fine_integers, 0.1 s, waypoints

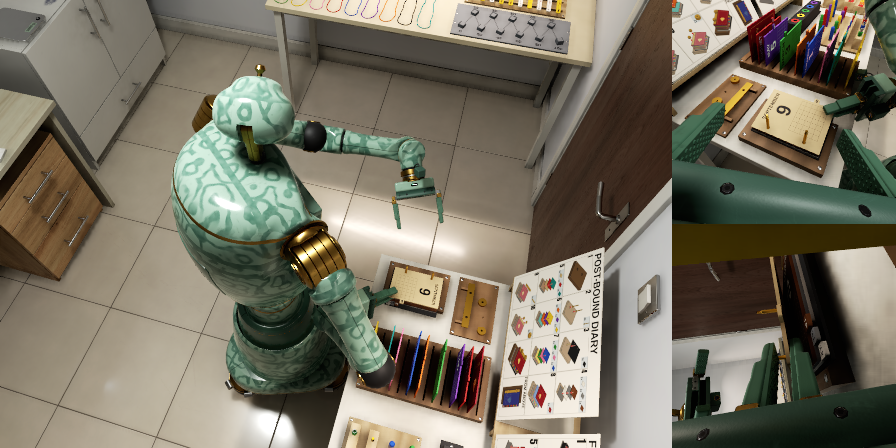R 282 -257 54, 98 -13 -13, -14 -12 -98, 13. L 433 -167 200, -38 -81 -45, -85 49 -18, 110. Base. Camera -187 -711 1521, 27 44 -86, 84 -55 -2
28223,-25693,5446,-13499,13361,-13309,1273,43328,-16700,20017,9638,-19103,8191,11000,0,0,0

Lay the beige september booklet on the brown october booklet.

28242,-25708,5414,-13392,13348,-13278,1261,43386,-16715,19977,9654,-19006,8232,11000,-7,1,0
